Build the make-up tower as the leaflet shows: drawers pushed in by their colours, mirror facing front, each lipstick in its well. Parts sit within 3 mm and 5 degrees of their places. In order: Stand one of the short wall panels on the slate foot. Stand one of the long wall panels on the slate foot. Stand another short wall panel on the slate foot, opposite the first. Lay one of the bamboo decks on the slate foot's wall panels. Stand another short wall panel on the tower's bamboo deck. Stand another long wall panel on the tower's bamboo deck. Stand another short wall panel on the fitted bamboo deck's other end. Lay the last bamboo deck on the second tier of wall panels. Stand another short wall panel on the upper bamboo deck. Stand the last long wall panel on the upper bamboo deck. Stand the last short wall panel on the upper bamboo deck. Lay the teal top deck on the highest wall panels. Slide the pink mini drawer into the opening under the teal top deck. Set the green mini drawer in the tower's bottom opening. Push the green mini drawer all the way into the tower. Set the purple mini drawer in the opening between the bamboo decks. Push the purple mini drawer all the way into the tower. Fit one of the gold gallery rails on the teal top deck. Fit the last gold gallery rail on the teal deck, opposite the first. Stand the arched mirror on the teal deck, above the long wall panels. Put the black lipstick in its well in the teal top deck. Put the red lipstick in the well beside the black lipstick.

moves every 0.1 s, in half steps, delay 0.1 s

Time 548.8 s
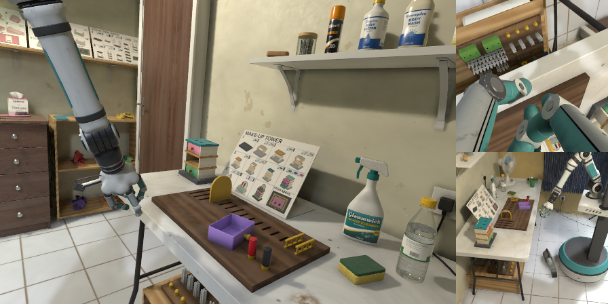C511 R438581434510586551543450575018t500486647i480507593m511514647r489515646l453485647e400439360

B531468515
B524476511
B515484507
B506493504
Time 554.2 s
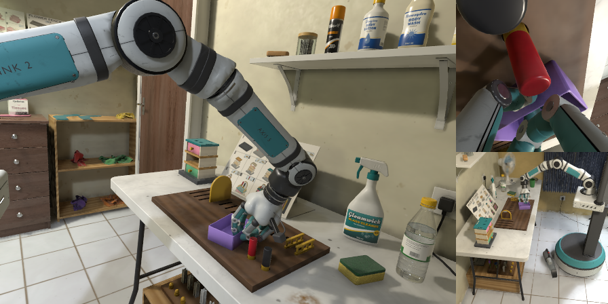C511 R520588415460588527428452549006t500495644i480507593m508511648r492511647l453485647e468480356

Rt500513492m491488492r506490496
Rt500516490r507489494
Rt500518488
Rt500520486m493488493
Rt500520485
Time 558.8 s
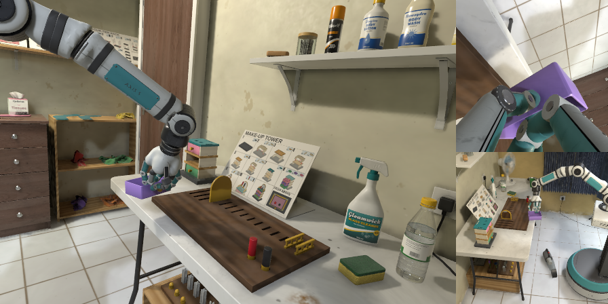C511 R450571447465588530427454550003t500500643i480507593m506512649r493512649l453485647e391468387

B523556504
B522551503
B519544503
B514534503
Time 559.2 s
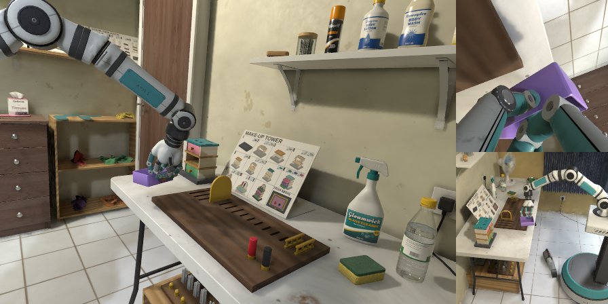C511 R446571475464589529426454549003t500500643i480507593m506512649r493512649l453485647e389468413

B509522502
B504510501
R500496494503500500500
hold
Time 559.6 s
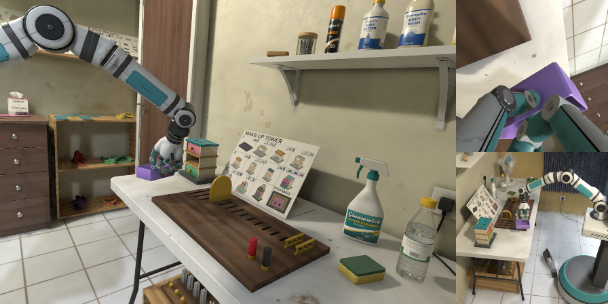C511 R444571487464589529426454548003t500500643i480507593m506512649r493512649l453485647e387468425

hold
hold
hold
hold
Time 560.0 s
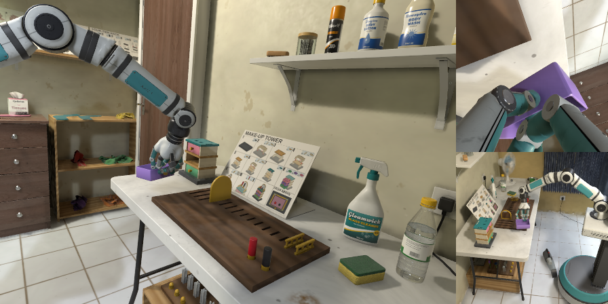C511 R444571487464588530426453548003t500500643i480507593m506512649r493512649l453485647e387468425

hold
B500504500
B502515500
B504530500
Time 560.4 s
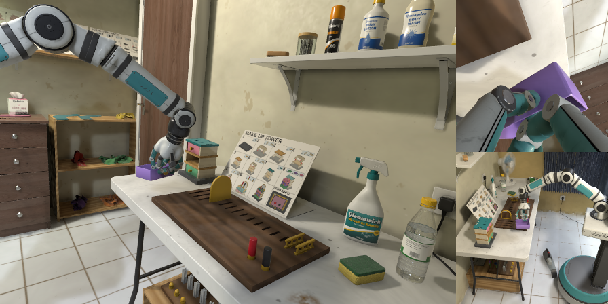C511 R444571487464588530426453548003t500500643i480507593m506512649r493512649l453485647e387468425

B505542500
B505545500
B505537500
B503521500
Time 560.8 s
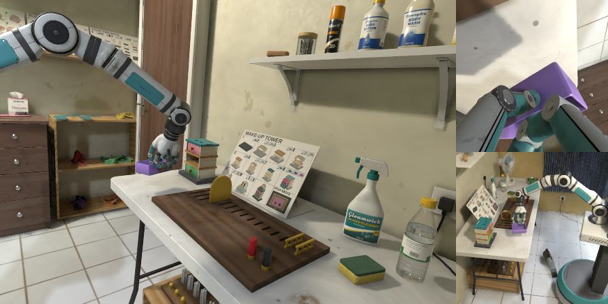C511 R437571505464588530426454548003t500500643i480507593m506512649r493512649l453485647e381468440

hold
hold
hold
hold
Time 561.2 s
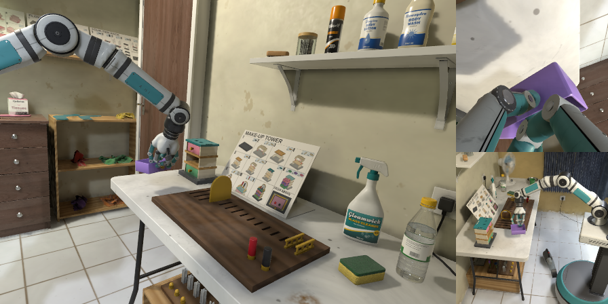C511 R437571506464588530426453548003t500500643i480507593m506512649r493512649l453485647e380468445

hold
hold
hold
hold
R500496506493512498500
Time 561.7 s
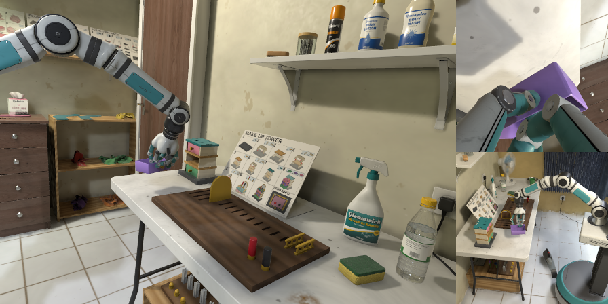C511 R436571507464588530426453548003t500500643i480507593m506512649r493512649l453485647e379468445

R497496515482526494500
R495496528475540492500
R496498535472552489500
R495498544474560485500
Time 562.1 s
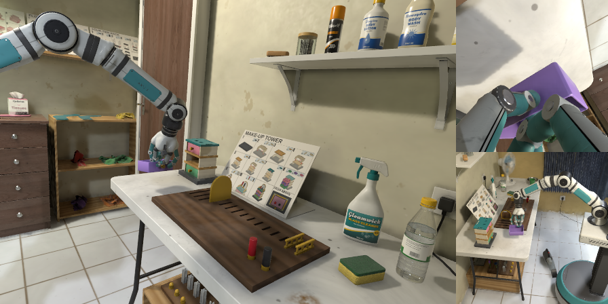C511 R436571510472593525434462565003t500500643i480507593m506512649r494512649l453485647e376466447

R495496552479566481500
R494496555485568479500
R496496554490568479500
R496496554499566480500
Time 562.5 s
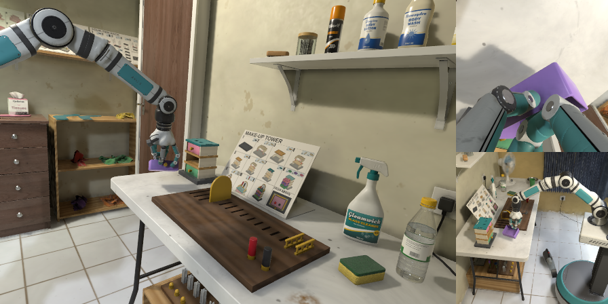C511 R436571521495598518470482594003t500500643i480507593m506512649r494512649l453485647e369462454

R496498556507566481500
R496498556514568483500
R497498555518566484500
R499500554525564486500
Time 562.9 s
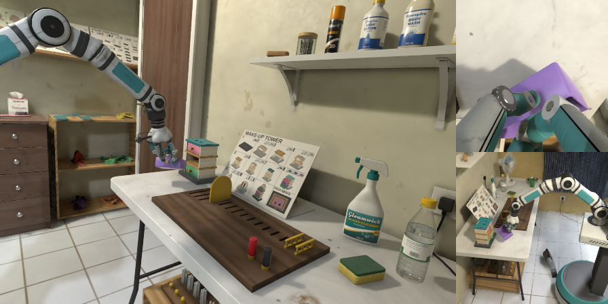C511 R436571534517597518516479597003t500500643i480507593m506512649r494512649l453485647e363461459

R499502554531562490500
R501502550533558493500
R505502543533552495500
R507502533528540499500
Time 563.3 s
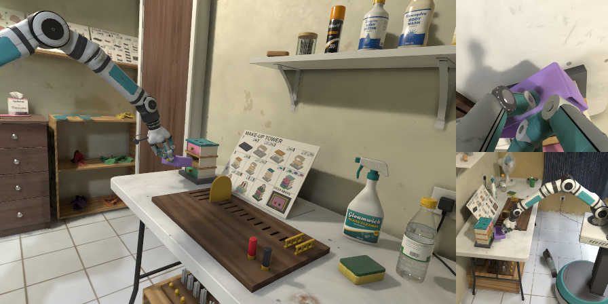C511 R437571545532591524550462578003t500500643i480507593m506512649r494512649l453485647e359462463

R510504523521528500500
R507502515513516500500
hold
hold
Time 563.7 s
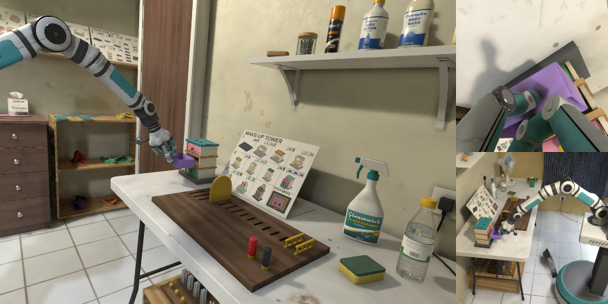C511 R439573553541586531568449553003t500500643i480507593m506512649r494512649l453485647e359464466

R499496496502500499500
hold
R500498497
R503500500497500497500
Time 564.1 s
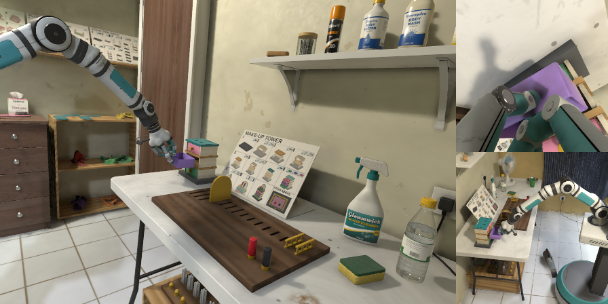C511 R439573553541586531568448552003t500500643i480507593m506512649r494512649l453485647e359464466

R507500502495498494500
R507498502
R505496503500500497500
hold
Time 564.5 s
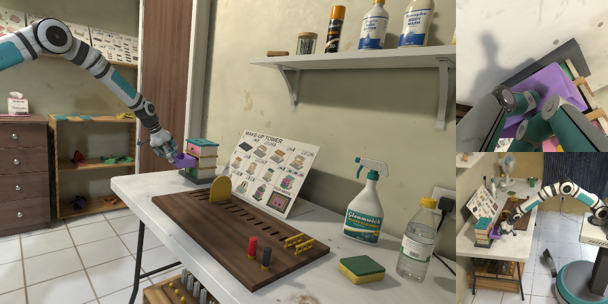C511 R440573554543585530566448554003t500500643i480507593m506512649r494512649l453485647e359466467

hold
R500496497
R502496499
R503496500
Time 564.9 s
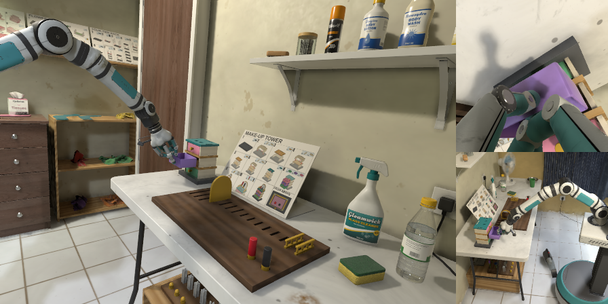C511 R441573554544585530566447553003t500500643i480507593m506512649r494512649l453485647e359466467

R505496503
R508498506
R511498506
R511496506
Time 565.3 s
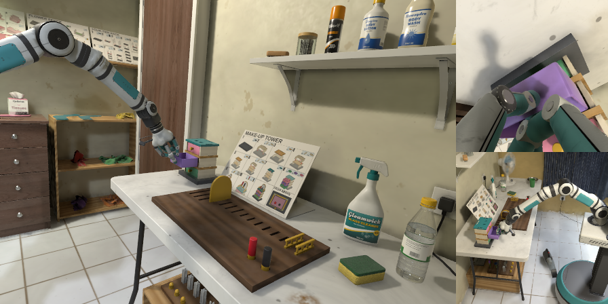C511 R442573556544585530566447553003t500500643i480507593m506512649r494512649l453485647e360467468

hold
R502496499
R500498497
hold
R500498497500500497500
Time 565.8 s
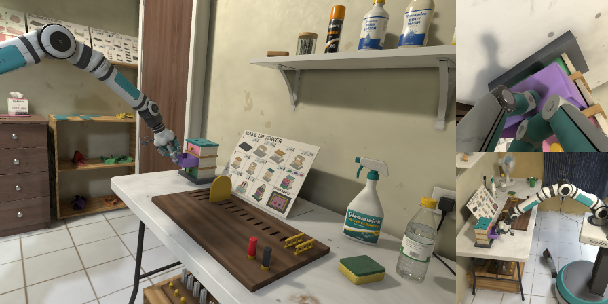C511 R444573556544585530566447553003t500500643i480507593m506512649r494512649l453485647e361469468

R503498500
R508500503
R515500508502500499500
R520496514
